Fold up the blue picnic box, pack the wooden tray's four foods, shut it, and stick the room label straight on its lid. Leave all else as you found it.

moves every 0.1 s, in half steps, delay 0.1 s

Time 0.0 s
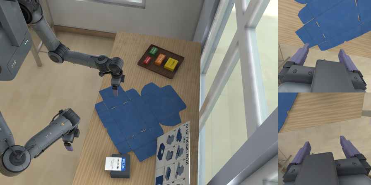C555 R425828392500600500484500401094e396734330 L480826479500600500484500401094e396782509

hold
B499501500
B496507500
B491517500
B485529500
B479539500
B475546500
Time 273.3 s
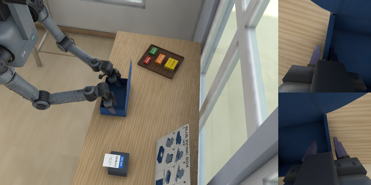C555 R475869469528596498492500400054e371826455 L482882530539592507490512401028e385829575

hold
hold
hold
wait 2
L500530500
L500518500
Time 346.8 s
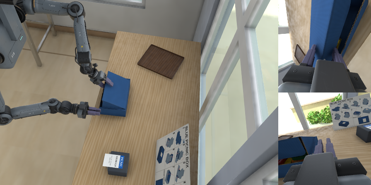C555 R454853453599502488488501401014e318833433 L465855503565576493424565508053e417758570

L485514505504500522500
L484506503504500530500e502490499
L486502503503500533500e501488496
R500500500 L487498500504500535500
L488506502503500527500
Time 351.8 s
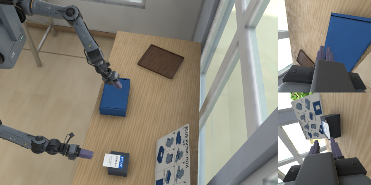C555 R449856383595528488473596504037e310825412 L484840492550587495414550509008e415751554

R538538495498500484500
R548542498498500482500
R548536498497502484500
R545524495
R543512495499500496500
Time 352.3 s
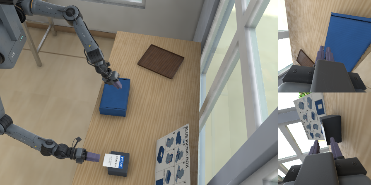C555 R459865382598515487485599502037e323828416 L484840492550587495414550509008e415751554

R542504494
R538502495
R523500498
R506500500
hold
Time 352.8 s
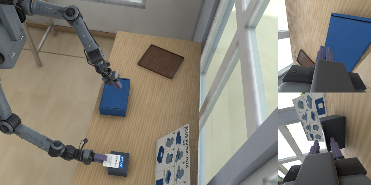C555 R468866381598514488487599501037e335827416 L484840491550587495414550509008e415751554

R499500498501500502464
hold
hold
hold
hold
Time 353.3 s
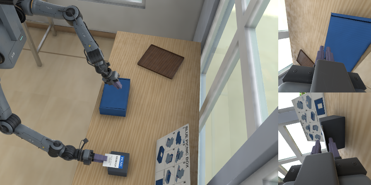C555 R468866381598514488486599502020e335827416 L484840491550587495414550509008e415751554

R500500500
R500500500
R496490501500500500500
R492474501
R486458503
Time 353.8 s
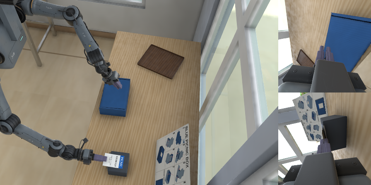C555 R468863381598514488487599502000e334827416 L484840491550587495414550509008e415751554

R482448502e464498487
R481438500e461494484
R483438500e464496487
R488462502e478498493
R496488501
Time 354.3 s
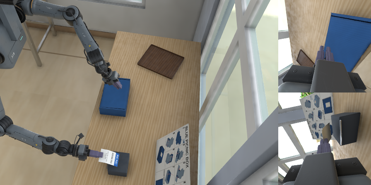C555 R463849381598514487486599502000e325826413 L484840491550587495414550509008e415751554

R501498502
hold
R500500506
R501498540
R501496576
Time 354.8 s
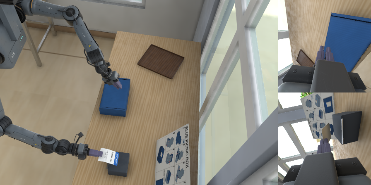C555 R463848382598514487486599502000e324826413 L484840491550587495414550509008e415751554

R501496593
R502494595
R503494592e491514541
R503494592
R503494592
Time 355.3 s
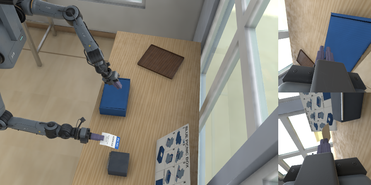C555 R464847408598514488486599502000e320831425 L484840491550587495414550509008e415751554

R504494594500498500500
R504494594
R503498592
R501498593e502510548
R501500593
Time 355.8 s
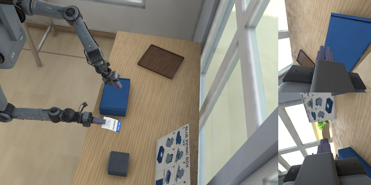C555 R464846433598514488486599501000e320834439 L484840491550587495414550509008e415751554

R503500592
R504502594
R504504594500498500500
R501506593
R500506591
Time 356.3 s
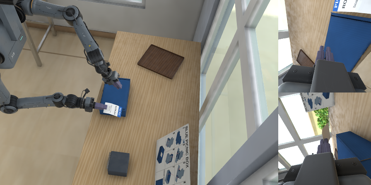C555 R465846459598514489486599501000e321836453 L484840492550587495414550509008e415751554

R503506592e512494551
R504504594e515492548
R503504592e517492547
R503506592e525494529
R501506587e532496508
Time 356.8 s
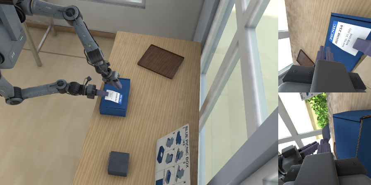C555 R465848485598514489486599501000e325834468 L484840491550587495414550509008e415751554

R502502552e523498500
hold
hold
hold
hold
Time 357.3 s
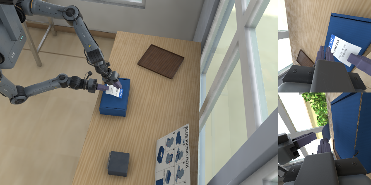C555 R466848494598514489486599501000e329834469 L484840491550587495414550509008e415751554

hold
R506520500500498500500 L508524499500500500492
R510540499 L516548498
R508540497 L518558498
R503530501 L516552498
R498524501 L511532502
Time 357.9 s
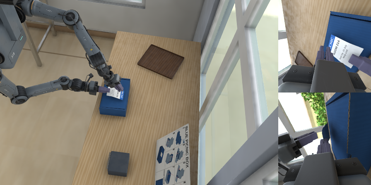C555 R467854494599514490486599501000e331834469 L487848491549587495414550509005e414758550

R494524502 L504510501
R494524500
R494522500 L500504500
R496512499 L498520501
L496538499
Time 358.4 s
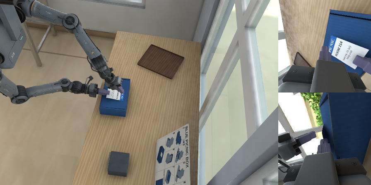C555 R466861494599514490486599501000e331833469 L488853491550587495414550509000e412762548

L496546499
L497544499
L497532499
L498520501
L501510502
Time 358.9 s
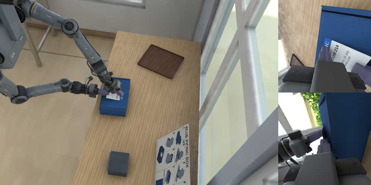C555 R466861494599514490486599501000e331833469 L487863491550587495414550509000e410769546

hold
hold
R498500501500500500510
R498498501500500500509
R498496501
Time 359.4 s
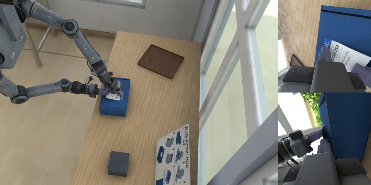C555 R466861494599514490486599501000e331833469 L487863491550587495414550509000e410769546

R494496502
R480498503
R465500504
R461500503
R459498504 L496506501
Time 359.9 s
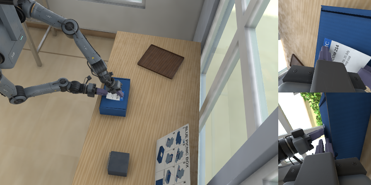C555 R462861494599514490486599501009e327834469 L488863491550587495414550509000e410769546

R445494507e454502489 L488496502
R433488502500500500540e442502485 L474484505
R430482487500500500540e434500476 L455484505
R438478469500500500540e437498465 L447496506
R453476440500500500540e447498451 L461514503
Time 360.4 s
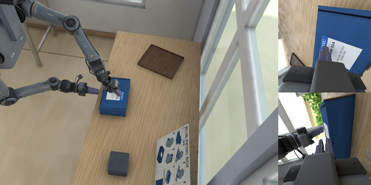C555 R445857493598514490486599501021e310834463 L480861492550587495414550509000e413764553

R469476420500500500532e457498439 L481526500
R479474410e464496434 L496520499
R479472410e466492434 L497508499
R477474411e466490434 L489494500
R478478414e470486439 L477482502
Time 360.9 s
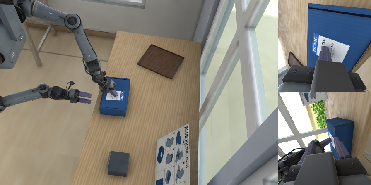C555 R438851474598515490486599502060e301833449 L477863493550586495414550509000e413766554

R486486450e482490462 L463484503e507492527
R497494484e495496487 L455498505e505500526
L465518508
L484526503
L496520499
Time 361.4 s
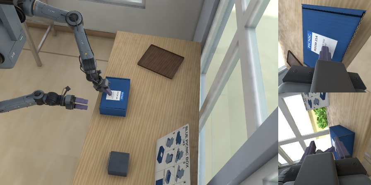C555 R435848462598514490486599501060e296831440 L468862494550587495414550509000e415765559

hold
hold
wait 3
R497500499
R497500497
hold
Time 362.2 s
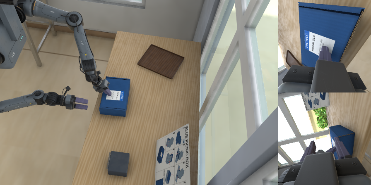C555 R435848462598514490486599501060e296831440 L467864494550586495414550509000e415765559

hold
hold
L499476498
L497444503498500501540
L495428521498500501540
L487434543500500500540e512448553
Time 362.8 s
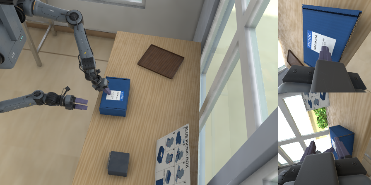C555 R434848462598514490486599501060e296831440 L466856494550587494414550509000e416760564

L480444564500500500540
L473456580500500500540
L471462587501500502540
L471464587501500502540
L473464586e488466587
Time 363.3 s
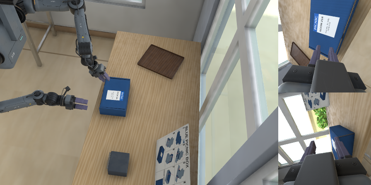C555 R434848462598514490486599501060e296831440 L460842514550587494414550509042e417749587

L474466581
L484480550
L495494515
L499500498
hold
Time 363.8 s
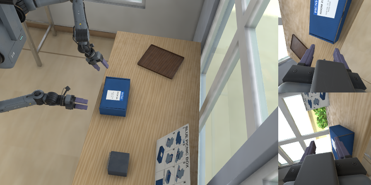C555 R434848462598514490486599501060e296831440 L455836528549587494414550509060e414745598

hold
hold
hold
L500502500
hold
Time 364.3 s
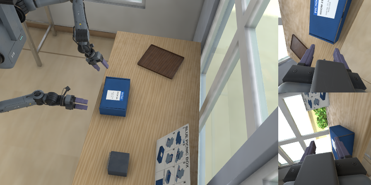C555 R434848462598514490486599501060e296831440 L455836527549587494414550509060e414745598

hold
hold
hold
hold
hold
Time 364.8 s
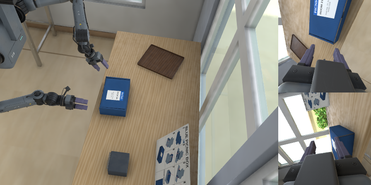C555 R434848462598514490486599501060e296831440 L455837528549587494414550509060e414745598

hold
hold
hold
hold
hold
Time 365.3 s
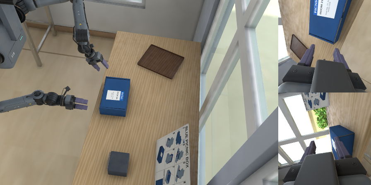C555 R434848462598514490486599501060e296831440 L455837528549587494414550509060e414745598

done
